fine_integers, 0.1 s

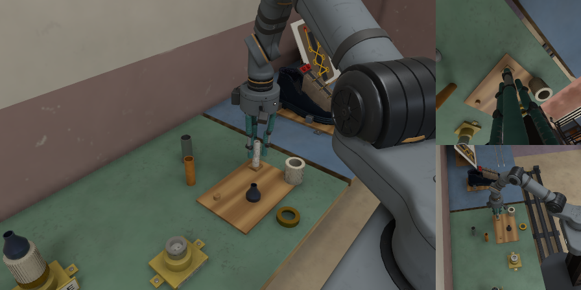R 535 -304 73, 0 0 -100, -9 -100 0, 32. Camera 110 302 620, 56 -59 -58, -74 -68 -2
53469,-30379,7326,-31341,1431,24,3186

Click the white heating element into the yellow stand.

53435,-30487,7182,-31366,1425,-66,3189
